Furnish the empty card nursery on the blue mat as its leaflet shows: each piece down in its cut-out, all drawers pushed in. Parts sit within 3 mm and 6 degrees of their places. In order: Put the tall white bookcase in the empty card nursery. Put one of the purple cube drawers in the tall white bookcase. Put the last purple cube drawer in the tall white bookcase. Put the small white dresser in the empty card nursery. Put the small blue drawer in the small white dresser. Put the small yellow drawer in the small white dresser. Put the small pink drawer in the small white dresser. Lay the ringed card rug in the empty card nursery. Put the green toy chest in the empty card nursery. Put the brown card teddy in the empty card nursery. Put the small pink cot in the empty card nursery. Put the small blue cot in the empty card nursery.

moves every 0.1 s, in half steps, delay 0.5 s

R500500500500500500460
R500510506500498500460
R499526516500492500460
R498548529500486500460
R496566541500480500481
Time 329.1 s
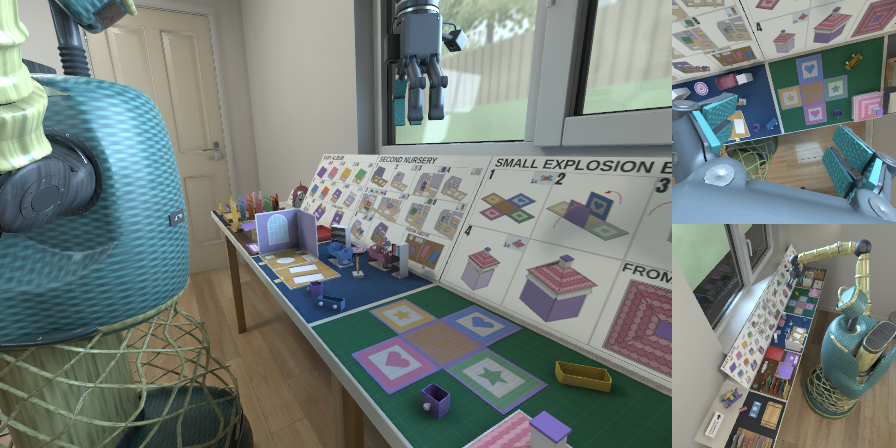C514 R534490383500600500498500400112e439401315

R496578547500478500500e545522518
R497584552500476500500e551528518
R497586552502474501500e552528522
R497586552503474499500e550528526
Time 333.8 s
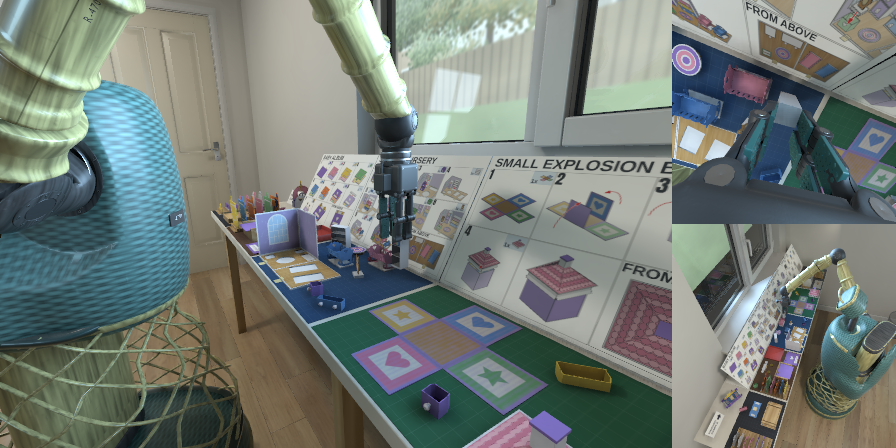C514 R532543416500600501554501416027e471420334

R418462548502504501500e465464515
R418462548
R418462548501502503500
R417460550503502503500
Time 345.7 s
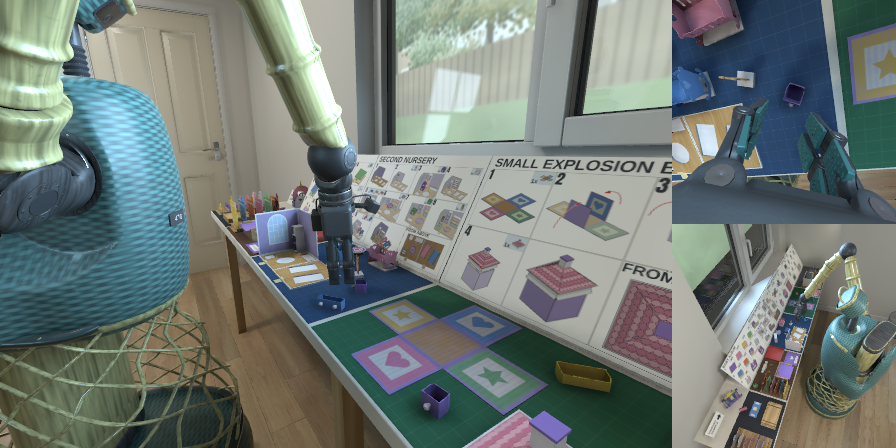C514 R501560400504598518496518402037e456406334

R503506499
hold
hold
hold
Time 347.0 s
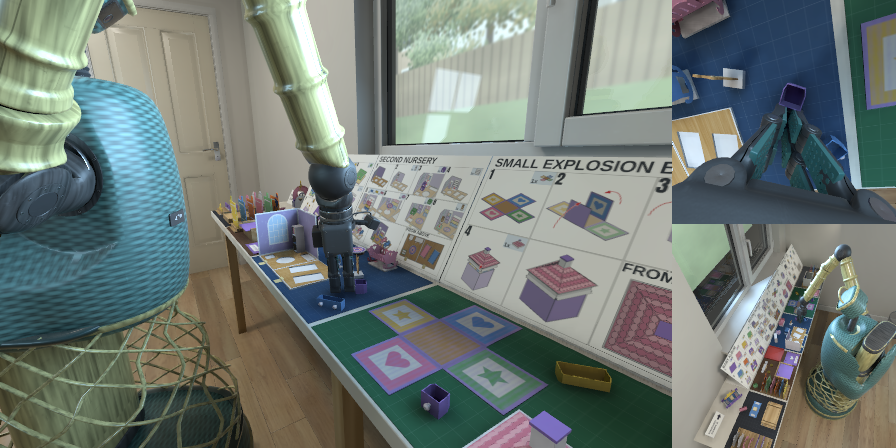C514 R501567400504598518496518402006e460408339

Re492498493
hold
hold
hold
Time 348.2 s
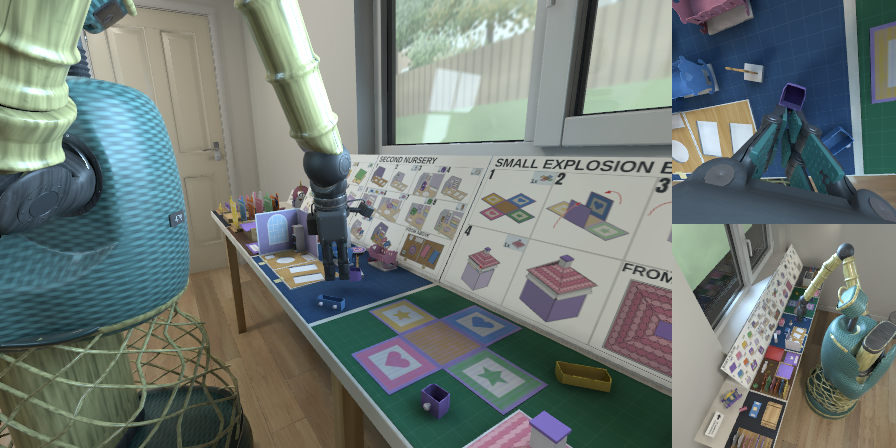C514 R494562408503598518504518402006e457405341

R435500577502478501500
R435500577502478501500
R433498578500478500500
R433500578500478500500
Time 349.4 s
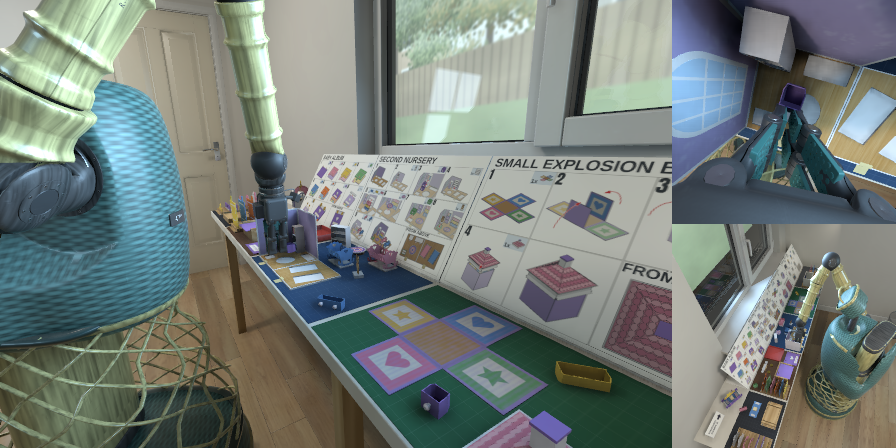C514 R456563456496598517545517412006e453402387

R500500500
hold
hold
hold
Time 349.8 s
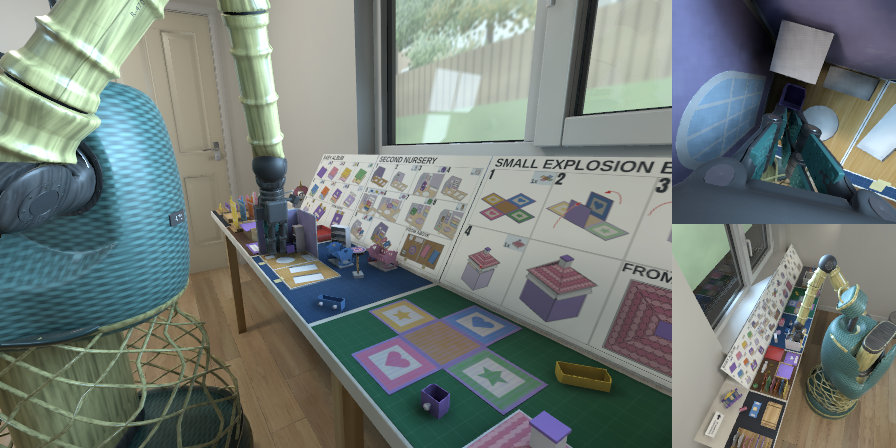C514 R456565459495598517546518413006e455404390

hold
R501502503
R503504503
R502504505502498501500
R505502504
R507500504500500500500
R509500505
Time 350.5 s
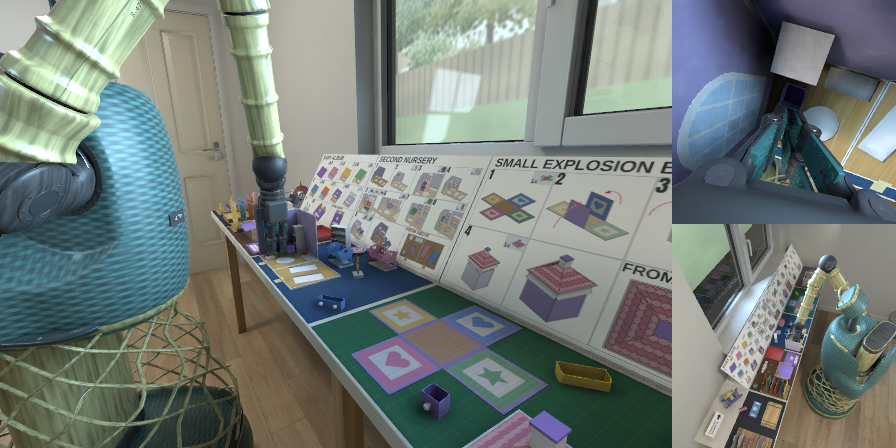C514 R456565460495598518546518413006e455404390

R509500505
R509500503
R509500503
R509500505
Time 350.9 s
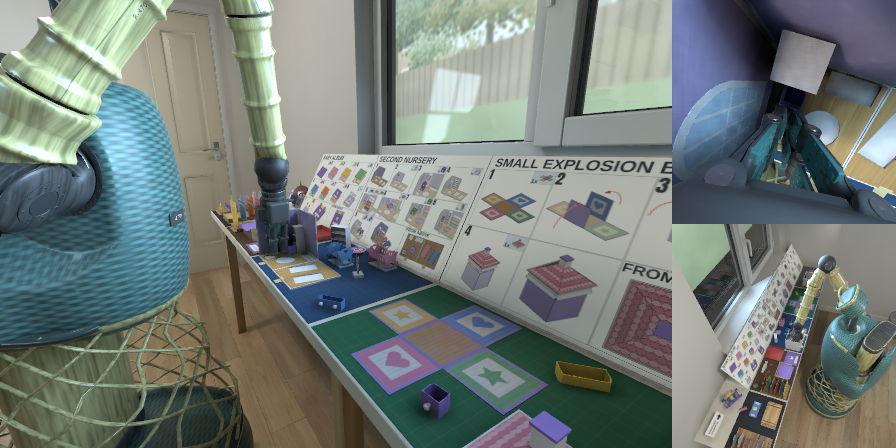C514 R457566460495598518547519414006e457405390

R509500505
R509500505
R509500505
R509500505
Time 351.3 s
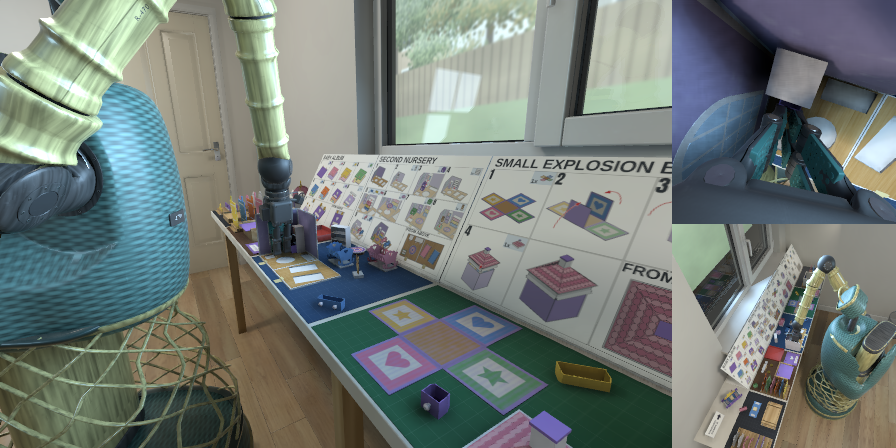C514 R459566461495598518547518413006e458406389

R509500505
R507498504
hold
hold
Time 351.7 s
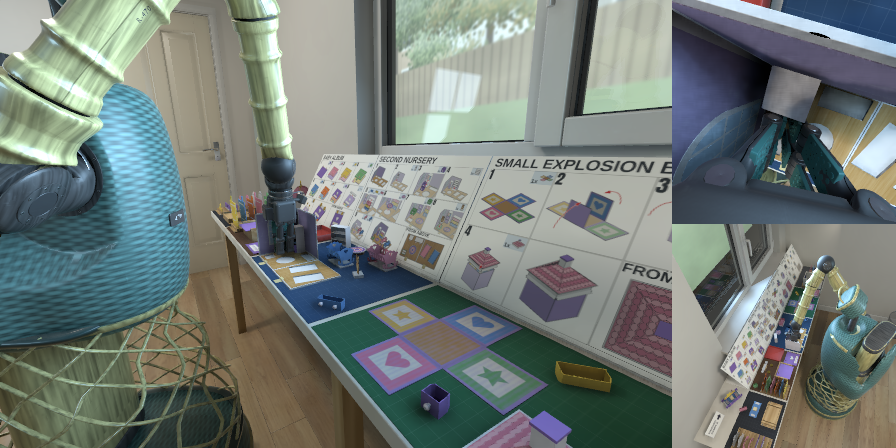C514 R461566462495598518547518413006e459407389

R502500501
hold
hold
R502500501501500498510
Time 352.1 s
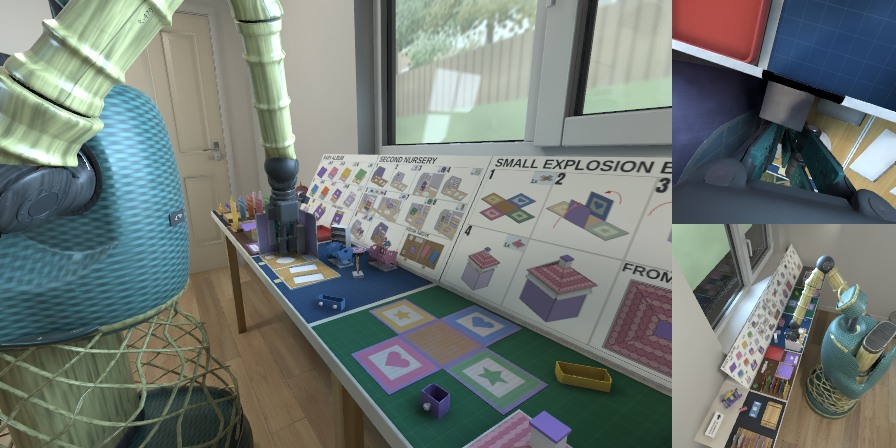C514 R463566463495598518547518413006e460408388

hold
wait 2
R498500499
R492500497
R490496492
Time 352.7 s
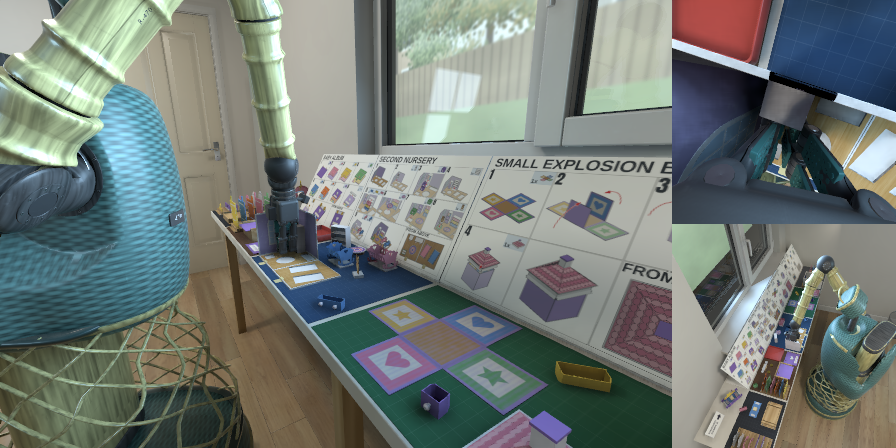C514 R463566463495598518547518414016e460407389

R489492483
R491486478
R495482473
R496484475
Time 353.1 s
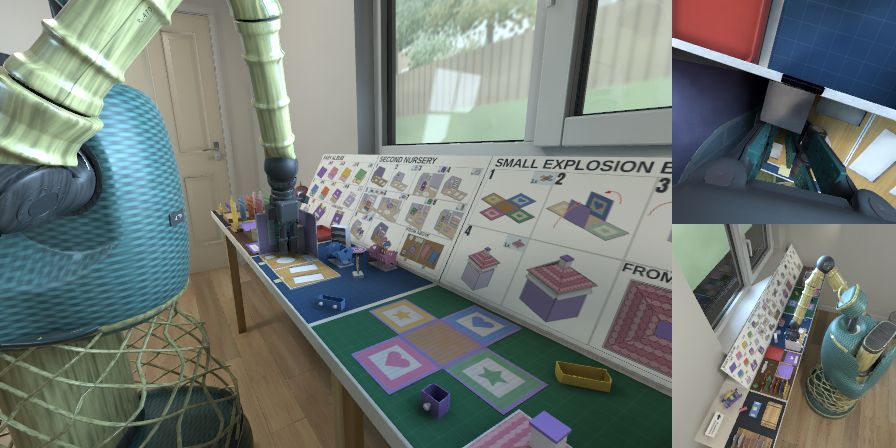C514 R462565463495598518547518413016e459407389

R496488482
R499494491
hold
R500500500
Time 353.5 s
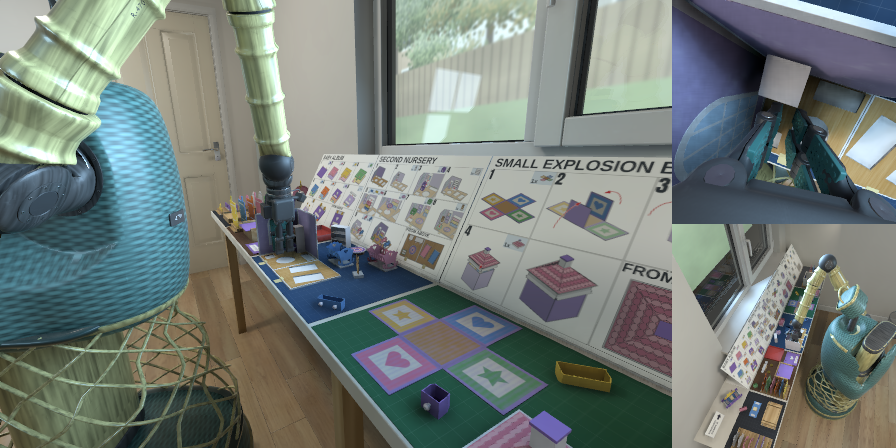C514 R461563458496598518547518414016e457404385

hold
hold
R501480496500500500536e503498467
R504462489e501492441
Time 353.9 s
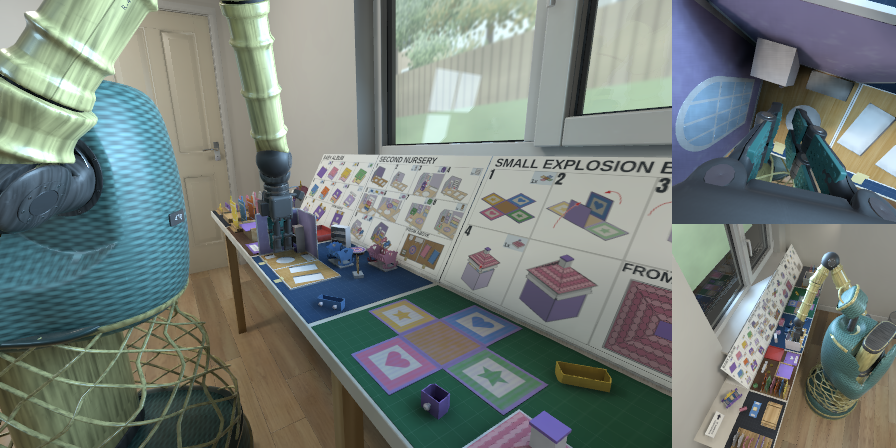C514 R460561456495598518547518414016e456403382

R516458461e499492417
R527466433499498502500e499496398
R536482415e504504391
R539496406500496500500e505510394
R539500406e502514395
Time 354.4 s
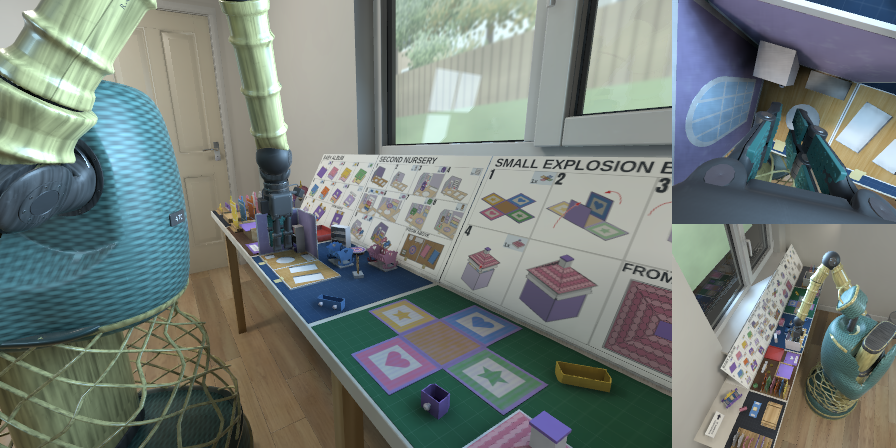C514 R461557455495598518547518413035e456402375

R540500404498498499500e498518396
R540502404498498499500
R540502404498496499500
R541500406
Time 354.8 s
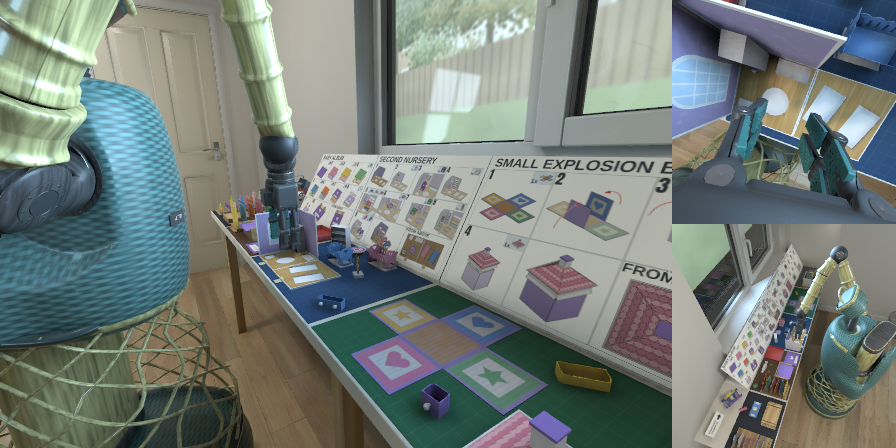C514 R469553435495598519548519415052e456402352

R541500404498498499500e479530395
R541502404498498499500
R541502404498498499500
R541500404498498499500
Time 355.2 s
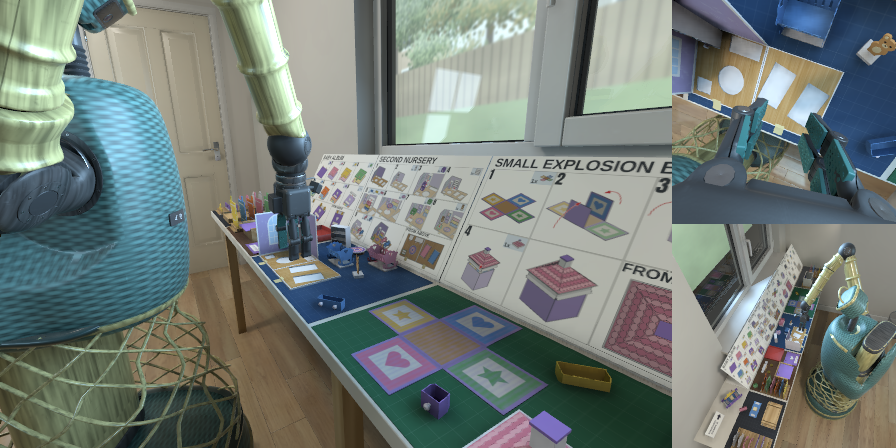C514 R478553414494598518550519416052e455407329

R541500404498496499500e465538412
R542502402e465540416
R542502402498498499500e464536426
R541498404498498499500e463536434
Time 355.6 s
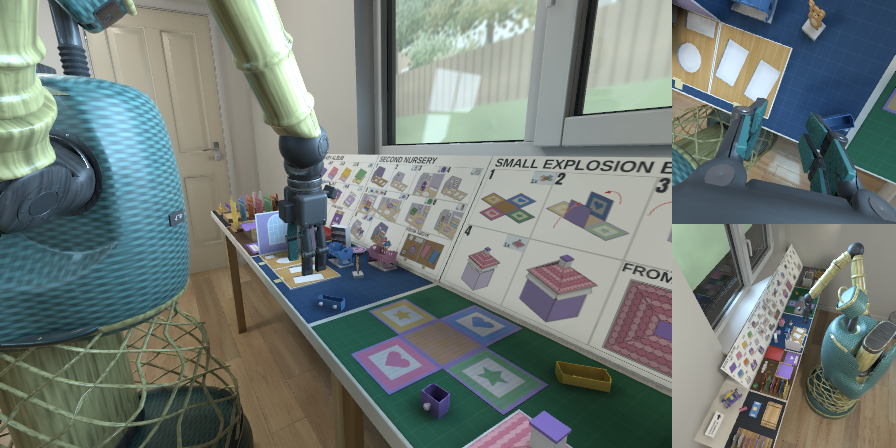C514 R486553395494598518551519416052e450414306

R541498404498496499500e464536439
R541500404e466534446
R543502405498498499500e468534451
R543502405498498499500e471534456
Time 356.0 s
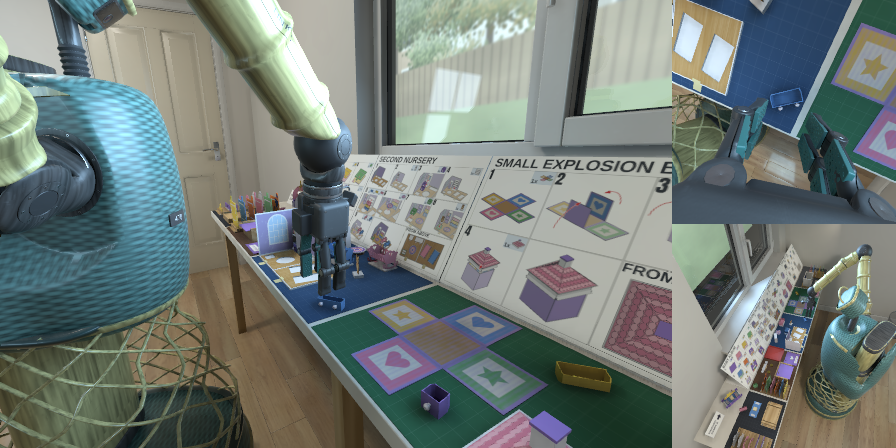C514 R495553373494598518553519417052e441423286

R544500403498498499500e472534459
R544500403496496499500e474532464
R544500403e479530469
R543504405498498499500e484530473
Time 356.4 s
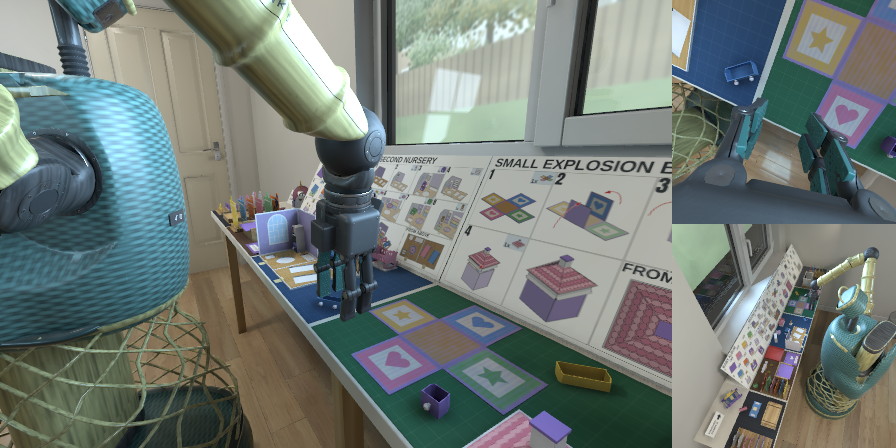C514 R503553352493598518555519418052e433431273

R539508412498498499500e491528478
R528516436e497522484
R516520465
R508518488
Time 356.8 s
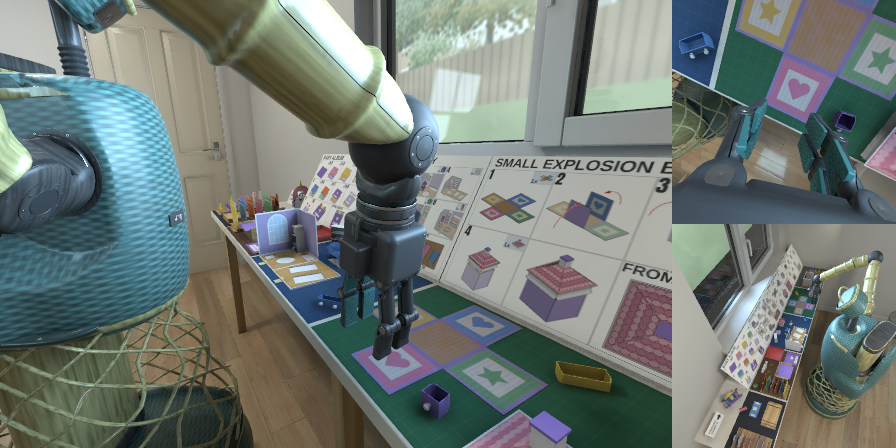C514 R513554329493598518557519420052e427440264

R503512497
hold
hold
hold
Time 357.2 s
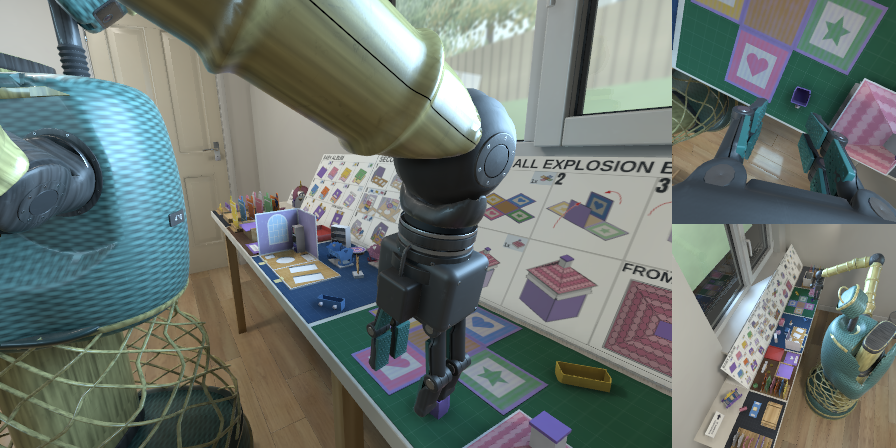C514 R518557317493598518557519420052e426445260

hold
hold
hold
hold
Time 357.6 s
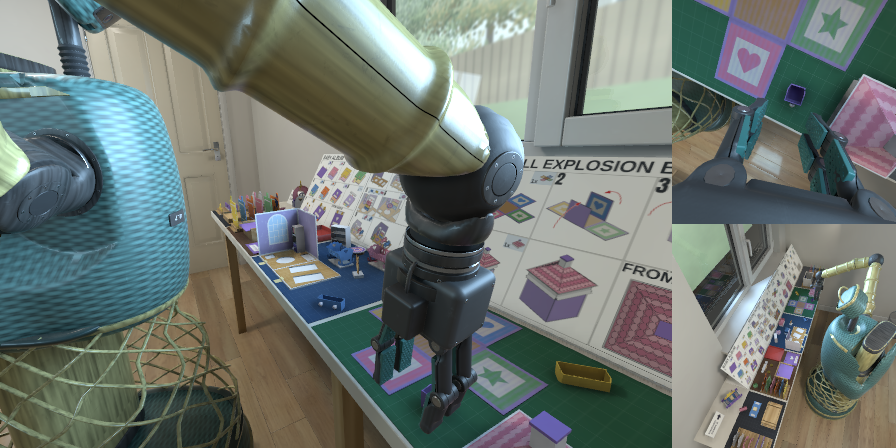C514 R519559316493598517557518420052e427445260

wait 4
R498508499500500500465
R496518499
R496530499
R498536499
R500528500
R501516503
R501508503
R503506503
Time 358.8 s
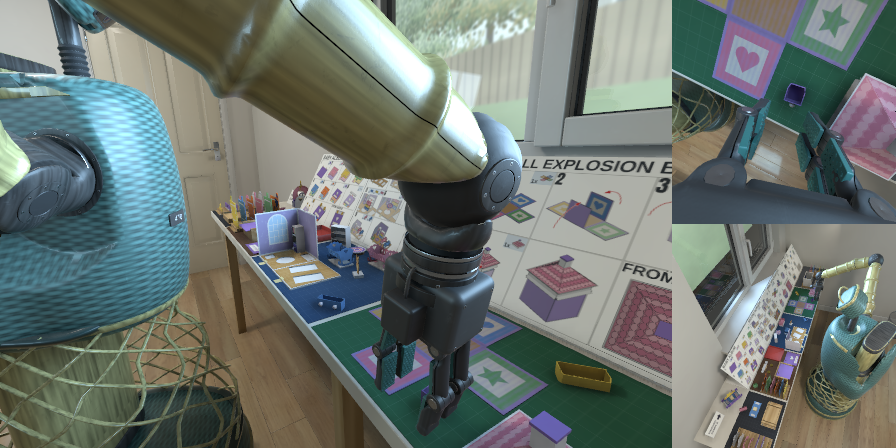C514 R518561316493598517557518420023e428446260

hold
hold
hold
R499498502500500500489
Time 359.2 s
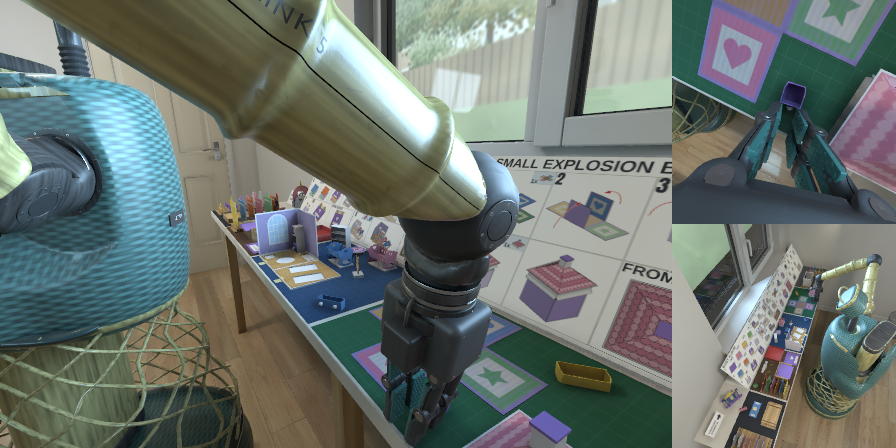C514 R518567316493598517557518420017e430448261

hold
hold
hold
R500494500
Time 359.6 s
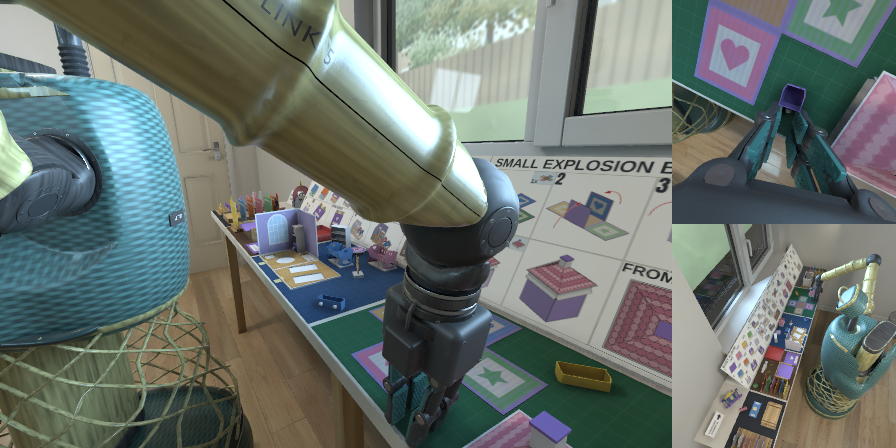C514 R519568316493598517557518420017e431448261

R500484500500500500497
R500476500e489498496
R499474502e487500494
R500480500e491496497
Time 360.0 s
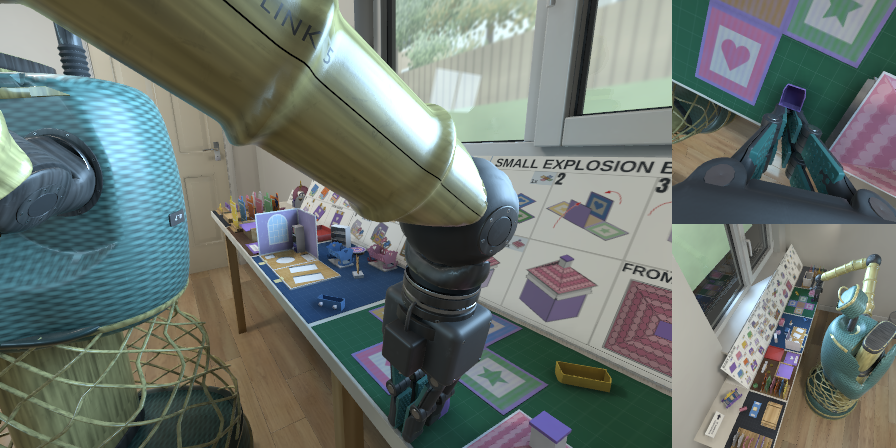C514 R519567316493598517557518420006e431448261

R500490500
hold
hold
hold
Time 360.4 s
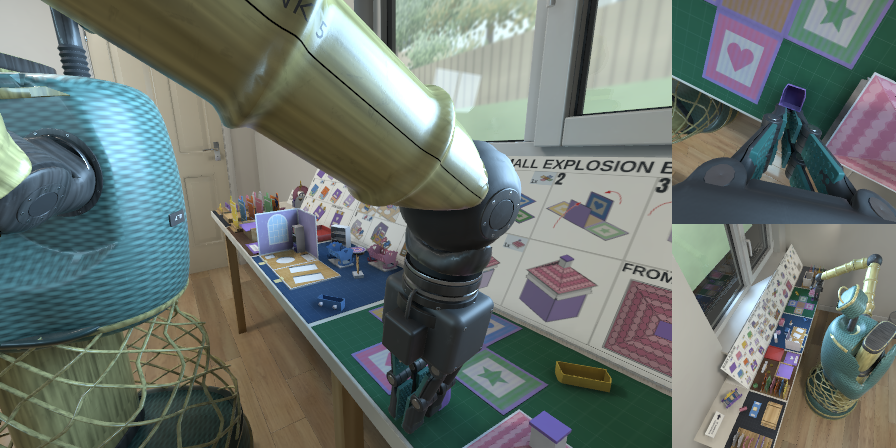C514 R519563316493598517557518420006e429447260

R499478504
R494458511
R481452538500502500500
R468458567e492468516
R461476588500502500500e505466523
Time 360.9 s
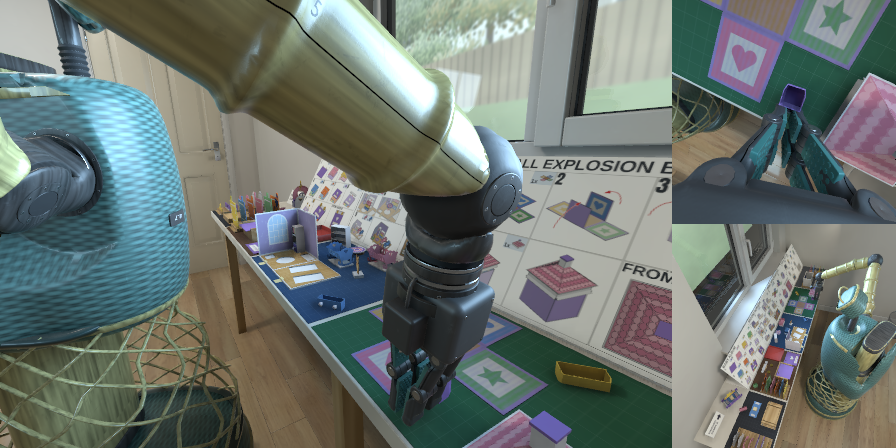C514 R519562316493598517557518420006e428447260

R456490597500502500500e516468529
R453498600499502502500e522466535
R452500602499504502500e526464541
R452500602502504501500
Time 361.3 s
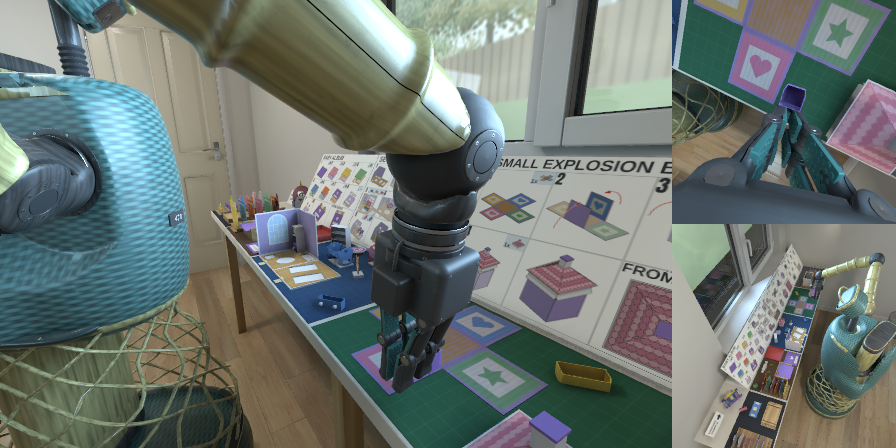C514 R515553324493598517557518419006e425441262

R452498602
R451500599502502501500e534462554
R453500600e537464559
R452500602502502501500e539464566
